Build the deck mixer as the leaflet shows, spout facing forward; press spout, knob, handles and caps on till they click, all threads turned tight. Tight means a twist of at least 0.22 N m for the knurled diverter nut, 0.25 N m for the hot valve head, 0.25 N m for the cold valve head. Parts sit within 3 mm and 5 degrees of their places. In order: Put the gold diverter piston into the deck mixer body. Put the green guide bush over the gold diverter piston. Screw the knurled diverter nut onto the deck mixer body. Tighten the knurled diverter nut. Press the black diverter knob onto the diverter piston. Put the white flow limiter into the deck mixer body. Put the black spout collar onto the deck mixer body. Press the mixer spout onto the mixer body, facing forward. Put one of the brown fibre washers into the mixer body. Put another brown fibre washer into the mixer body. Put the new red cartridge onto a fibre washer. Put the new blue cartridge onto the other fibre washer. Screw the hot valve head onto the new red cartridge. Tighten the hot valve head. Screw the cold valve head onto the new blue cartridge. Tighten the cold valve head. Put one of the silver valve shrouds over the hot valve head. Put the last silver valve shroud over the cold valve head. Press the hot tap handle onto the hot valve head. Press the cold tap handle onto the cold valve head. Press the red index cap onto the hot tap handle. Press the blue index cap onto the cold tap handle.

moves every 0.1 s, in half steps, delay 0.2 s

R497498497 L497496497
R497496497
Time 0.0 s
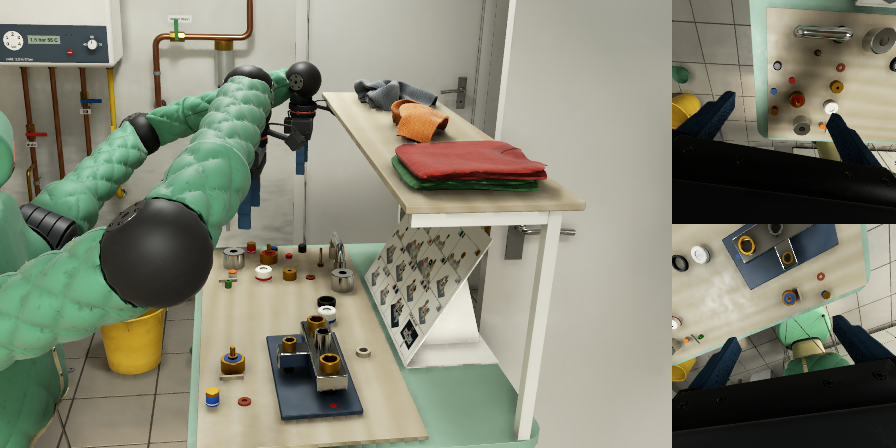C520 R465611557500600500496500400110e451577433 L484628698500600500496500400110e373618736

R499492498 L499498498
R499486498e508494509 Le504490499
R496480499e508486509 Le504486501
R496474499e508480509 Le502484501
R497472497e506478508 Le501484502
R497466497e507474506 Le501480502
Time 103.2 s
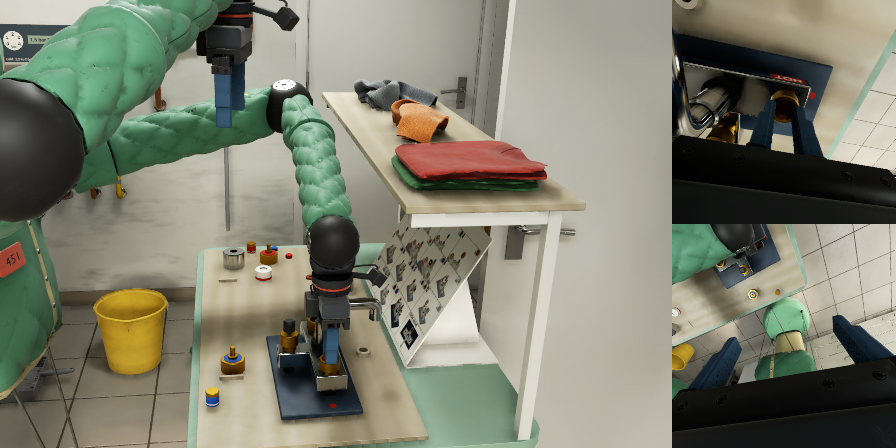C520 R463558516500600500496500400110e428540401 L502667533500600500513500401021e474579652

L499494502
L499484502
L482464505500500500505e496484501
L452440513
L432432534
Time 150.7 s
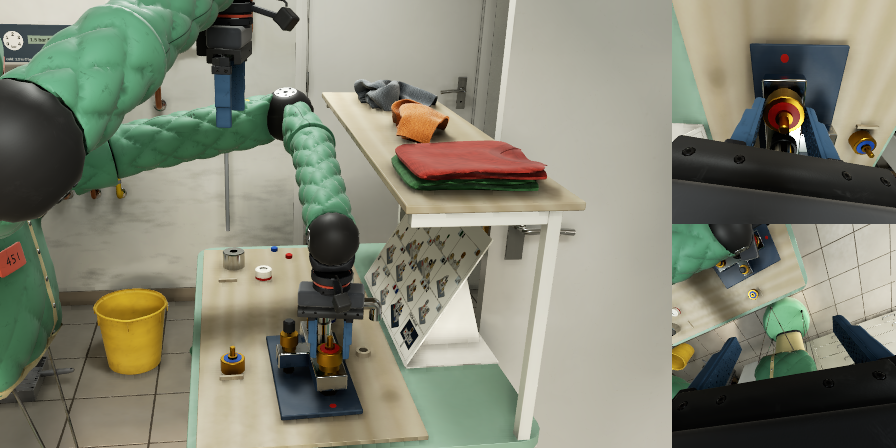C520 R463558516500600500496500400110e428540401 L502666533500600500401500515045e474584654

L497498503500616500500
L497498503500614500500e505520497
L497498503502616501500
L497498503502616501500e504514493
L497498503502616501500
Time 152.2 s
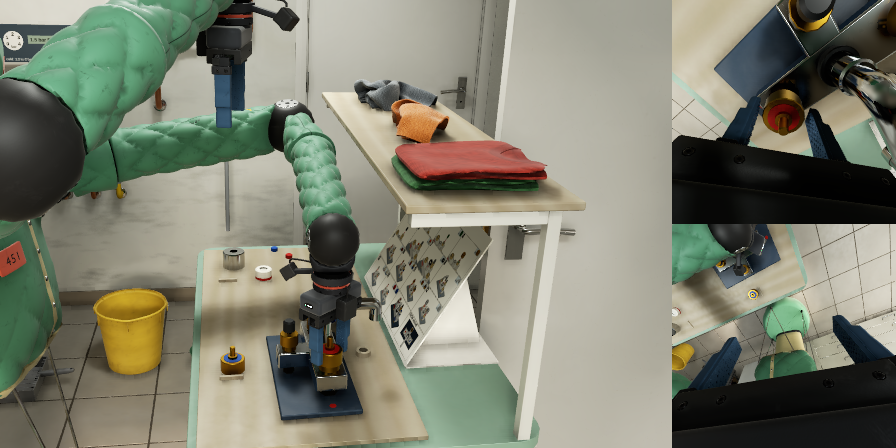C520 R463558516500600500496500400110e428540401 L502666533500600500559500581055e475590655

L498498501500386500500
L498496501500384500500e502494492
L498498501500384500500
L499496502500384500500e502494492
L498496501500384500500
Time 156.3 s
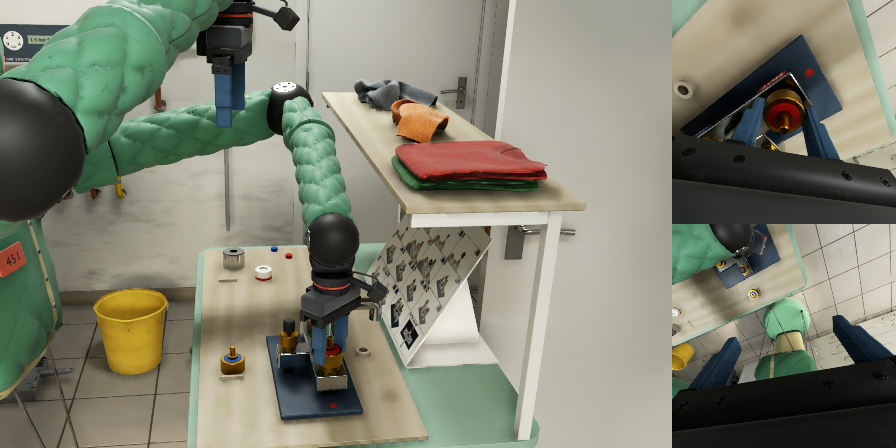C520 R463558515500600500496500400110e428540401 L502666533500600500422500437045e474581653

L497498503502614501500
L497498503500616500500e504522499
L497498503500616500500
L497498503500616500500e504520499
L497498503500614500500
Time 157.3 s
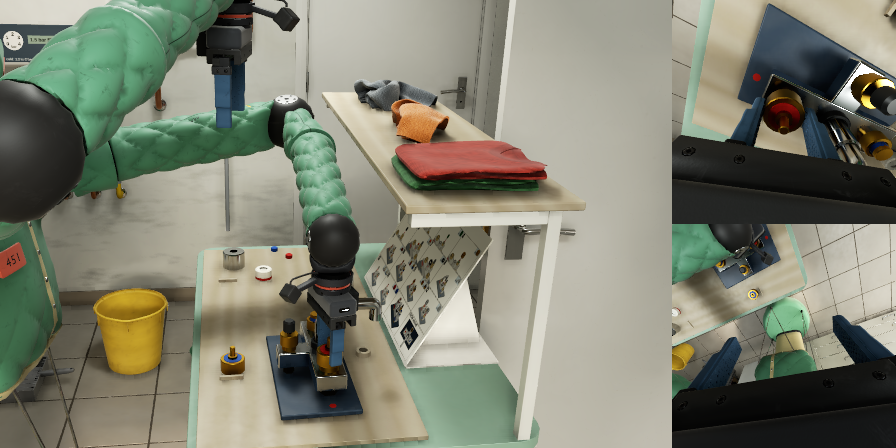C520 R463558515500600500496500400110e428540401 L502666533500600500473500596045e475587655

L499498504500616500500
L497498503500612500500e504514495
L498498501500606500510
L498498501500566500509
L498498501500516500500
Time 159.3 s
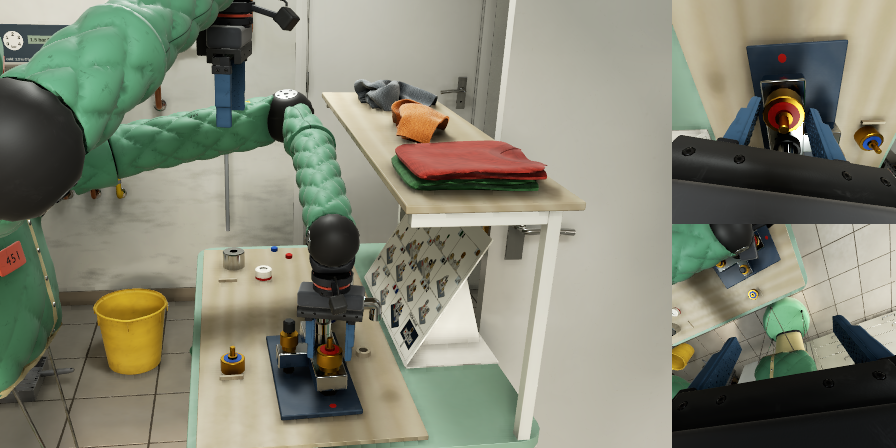C520 R463558516500600500496500400110e428540401 L502667533500600500400500502054e475584654

L499496502500386500500
L497498503498384499500e502496494
L497498503498386499500
L498496501500384500500e502486486
L498496501500384500500
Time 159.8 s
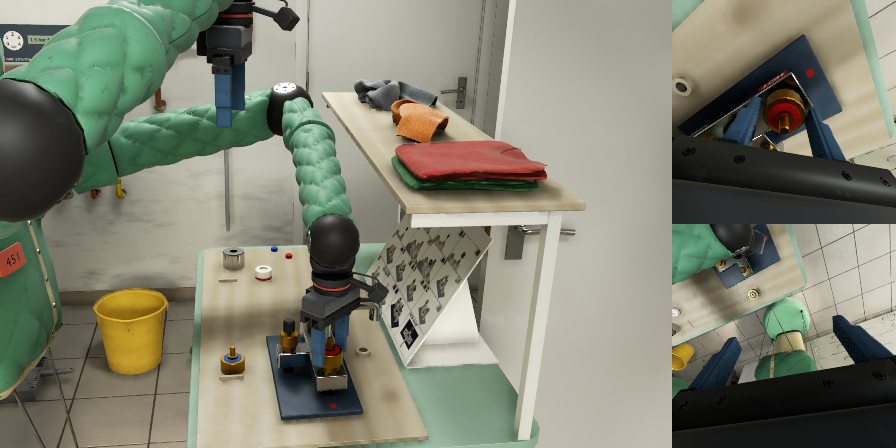C520 R463558516500600500496500400110e428540401 L502667533500600500448500414054e474581653

L498496501501386498500e501488488
L498498501500384500500
L499496502500384500500e501488488
L499498502498384499500
L498496501498386499500e501488490
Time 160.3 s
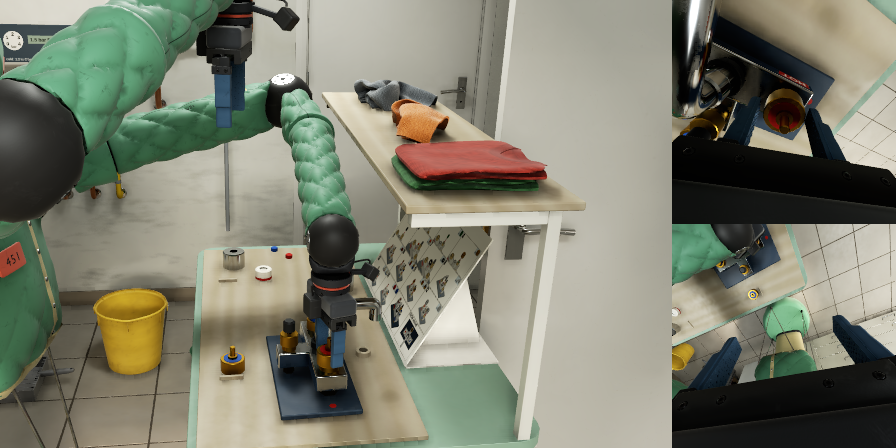C520 R463558515500600500496500400110e428540401 L502667533500600500549500413054e474575651

L498496501500394500485
L498496501500434500500
hold
hold
L498498501500502500500
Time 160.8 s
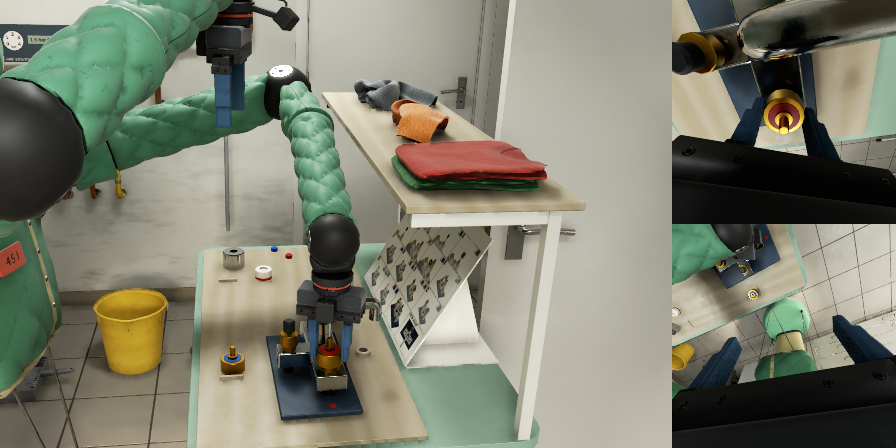C520 R463558515500600500496500400110e428540401 L502666533500600500597500475045e473571650

L498498501500502500492
hold
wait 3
L498498501500546500500e505514497
L498498501500592500500
L498500501500610500500e508530502
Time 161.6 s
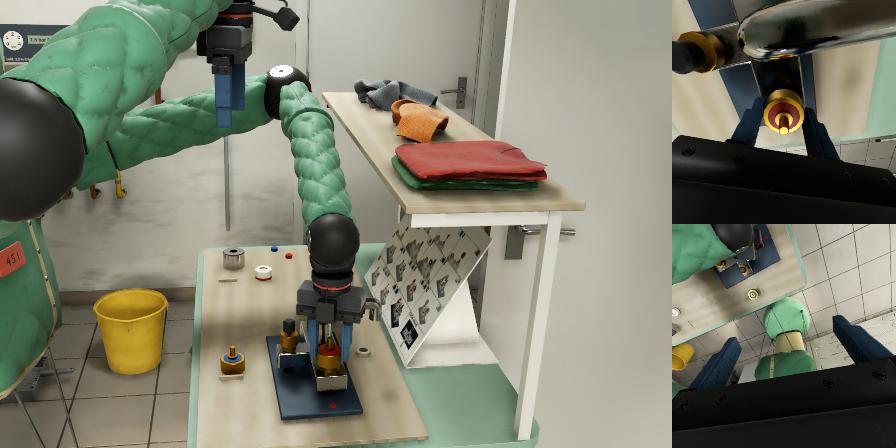C520 R463558516500600500496500400110e428540401 L502666533500600500596500471045e473571650

L498500501500610500500
L498500501500612500500e508530502
L498500501500614500500
L498500501500612500500e506528502
L498498501500612500500
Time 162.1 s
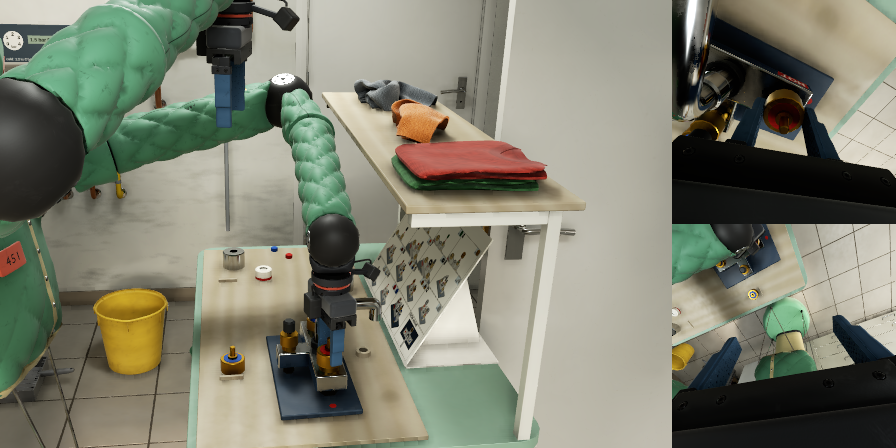C520 R463558516500600500496500400110e428540401 L502667533500600500527500404045e474575651

L497498503500614500500e506528502
L497498503500612500500
L497498503500612500500e506520495
L497498503500608500500
L497498503500578500500
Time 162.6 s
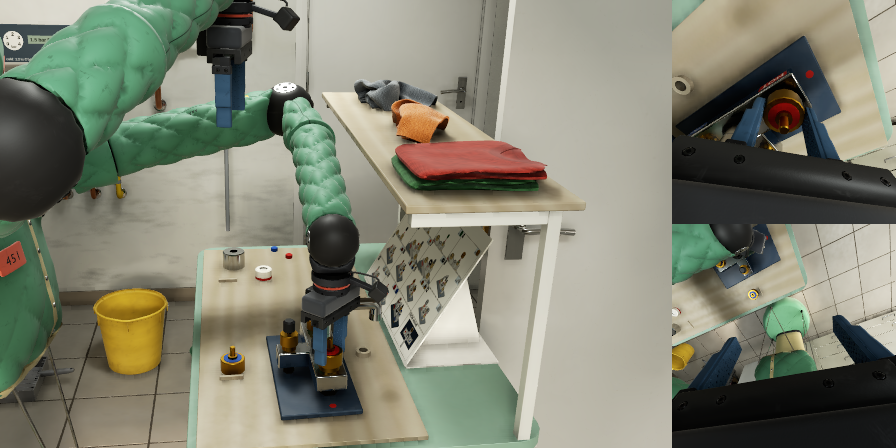C520 R463558515500600500496500400110e428540401 L502667533500600500433500425045e474580653

L497498503500544500500
L497498503500528500500
L497498503500524500500
L497498503500524500500
L497498503500524500500e504508493
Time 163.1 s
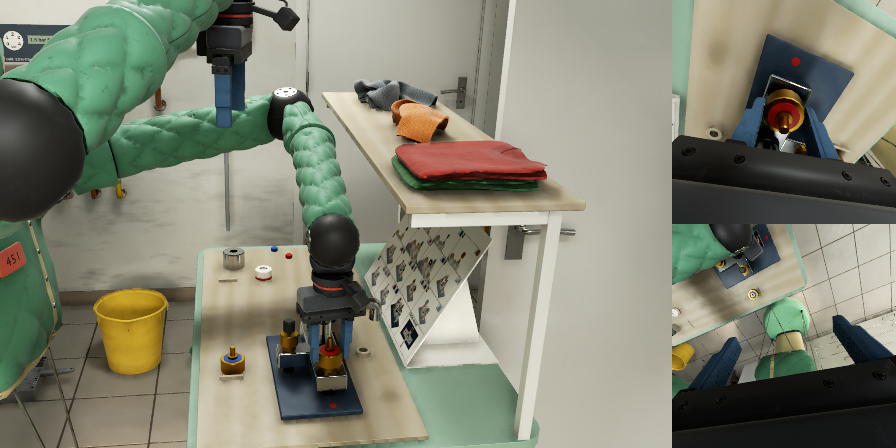C520 R463558515500600500496500400110e428540401 L502667533500600500404500471045e474583654

L497498503500524500500
L497498503502522499500
L497498503502522499500
L497498503500524500500
L497498503500524500500
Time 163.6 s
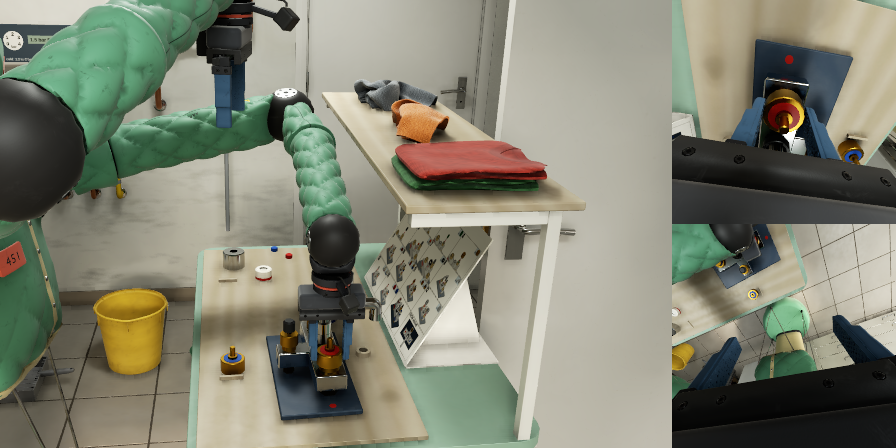C520 R463558515500600500496500400110e428540401 L502667533500600500400500492045e474584654

L497498503500524500500
L497498503500518500500
L497498503500514500500
L498498501500496500500
hold
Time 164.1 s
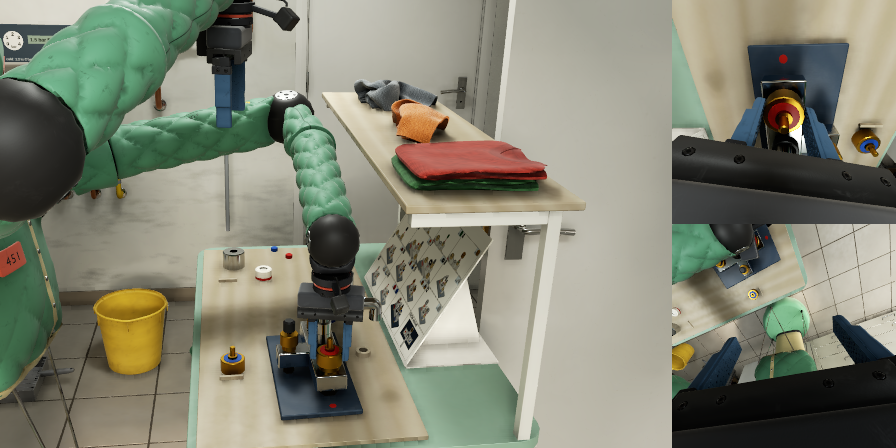C520 R463558516500600500496500400110e428540401 L502667533500600500400500509045e475585654

hold
hold
hold
L497498503500498500510
hold
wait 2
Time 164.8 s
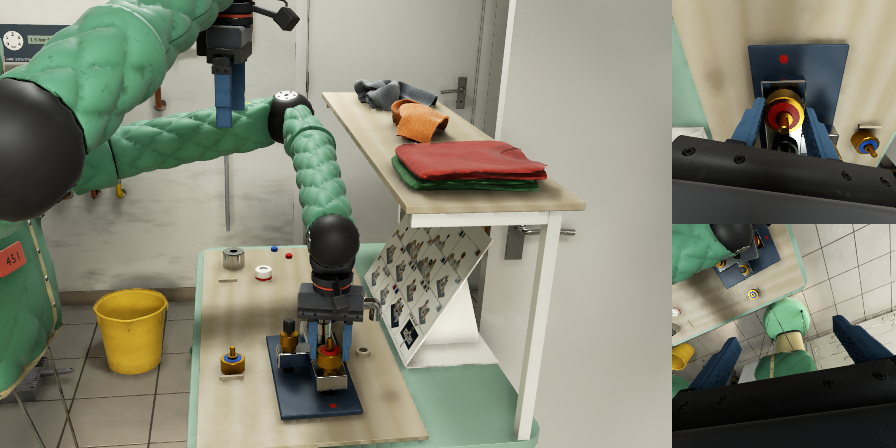C520 R463558516500600500496500400110e428540401 L502667533500600500400500507045e475585654

L499488502
L499472502
L498458501
L498446501e497478495
L481442509500496500505
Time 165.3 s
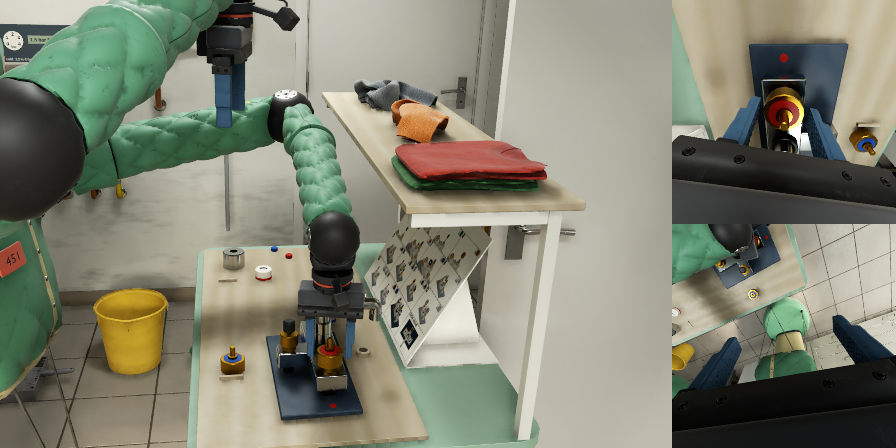C520 R463558516500600500496500400110e428540401 L502665533500600500400500507055e474584654

L447448526500486500500
L413462541500476500500
L393472552498470499500e468482559
L386488554500466500500e469486557
L384506556500464500500e470494554
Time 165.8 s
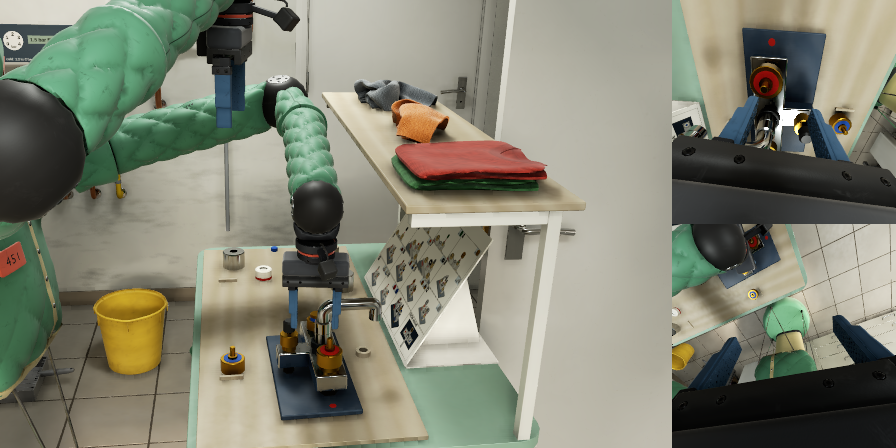C520 R463558515500600500496500400110e428540401 L492652538500600500400500497060e470577660

L389530551499464502500e476510547
L404554545499466502500e485526537
L422576538501466502500e496542528
L445592525499468502500e505552510
L466586515500474500500
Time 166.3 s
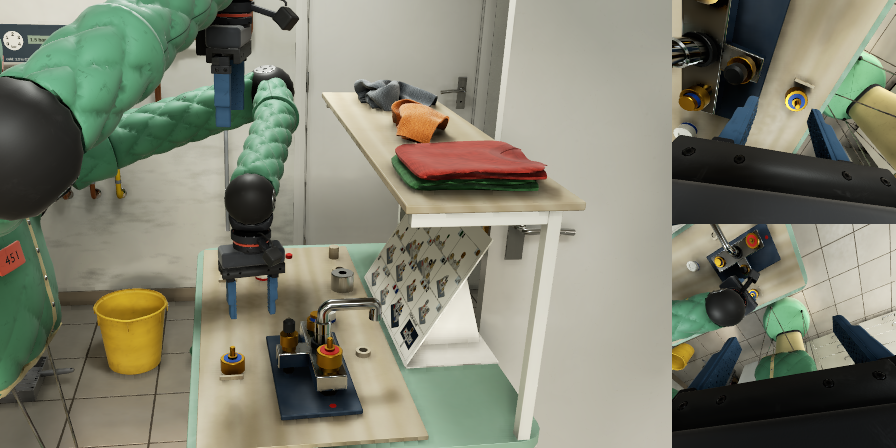C520 R463558516500600500496500400110e428540401 L464657551501600500406501467060e463575674

L486558506500486500500
L493532502500494500500
L498510499500498500500
L498500499
hold
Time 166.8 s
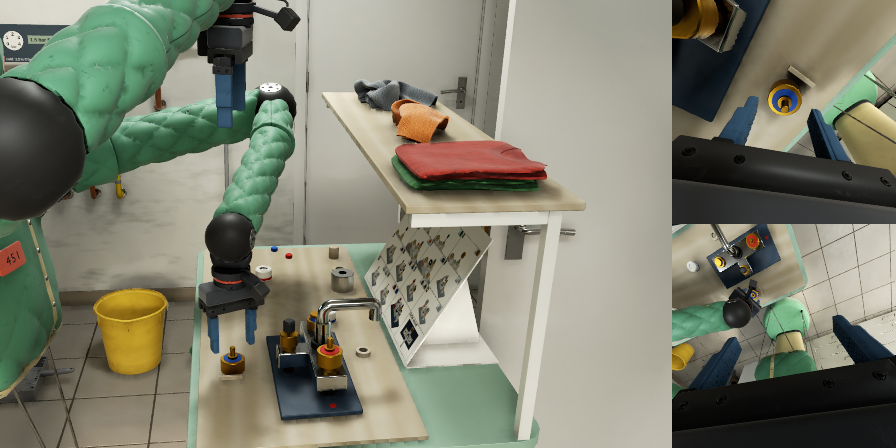C520 R463558516500600500496500400110e428540401 L457675555500600500414500450060e464585675

hold
hold
hold
L499498498
hold
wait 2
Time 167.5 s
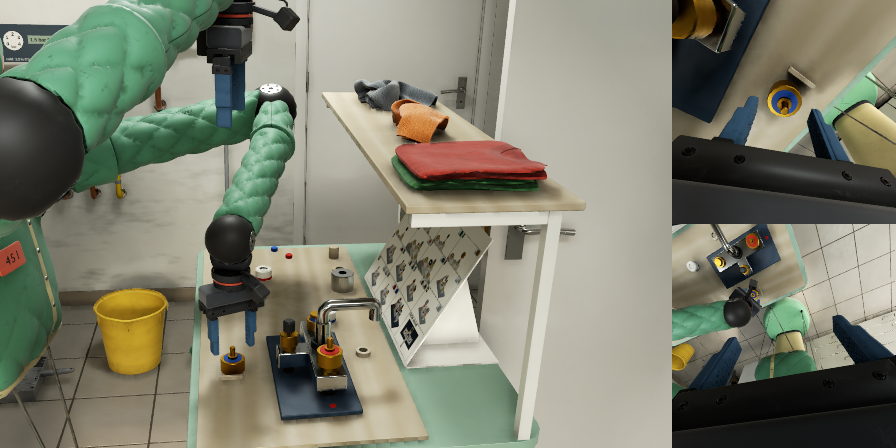C520 R463558516500600500496500400110e428540401 L457676555500600500414500450060e464585675

L498514501
L498530501
L498538499
L498534499
L498522499
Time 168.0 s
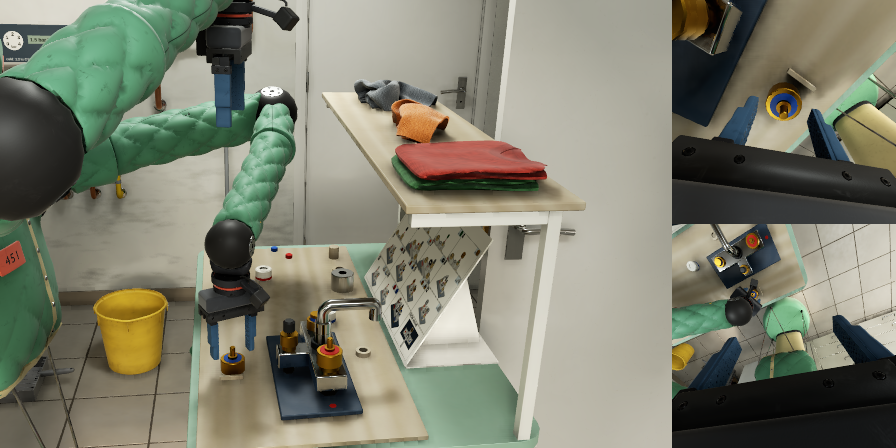C520 R463558516500600500496500400110e428540401 L457679555500600500414500450060e465588675

L498510501
hold
L496500501
L498498499500500500479
hold
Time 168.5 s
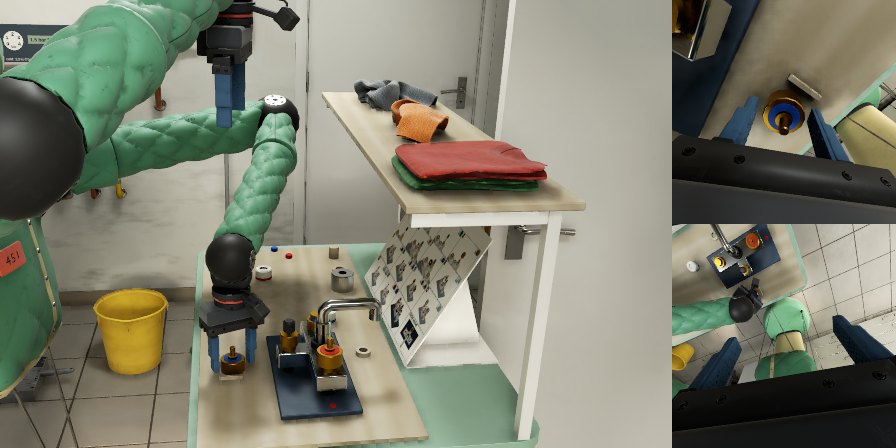C520 R463558516500600500496500400110e428540401 L457685554500600500414500450060e466591674

hold
hold
hold
hold
hold
